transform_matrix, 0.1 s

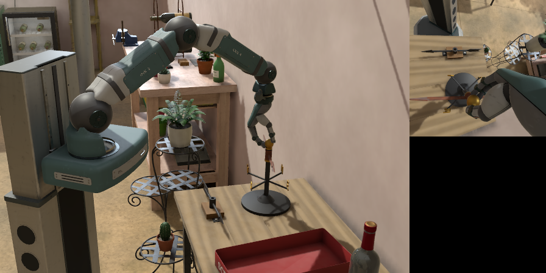R 451 461 241, 58 -18 -80, -76 25 -60, 23, tips 16 27 124, 24 64 125, 6 66 125. Base. Camera 776 -1085 897, -31 87 -38, 94 34 0
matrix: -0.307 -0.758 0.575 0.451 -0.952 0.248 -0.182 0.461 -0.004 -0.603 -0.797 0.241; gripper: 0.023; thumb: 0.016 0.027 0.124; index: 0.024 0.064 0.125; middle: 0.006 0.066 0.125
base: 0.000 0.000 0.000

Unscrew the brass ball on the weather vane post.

matrix: 0.211 -0.781 0.588 0.452 -0.977 -0.169 0.126 0.458 0.001 -0.601 -0.799 0.240; gripper: 0.009; thumb: 0.015 0.044 0.119; index: 0.023 0.056 0.123; middle: 0.006 0.058 0.122
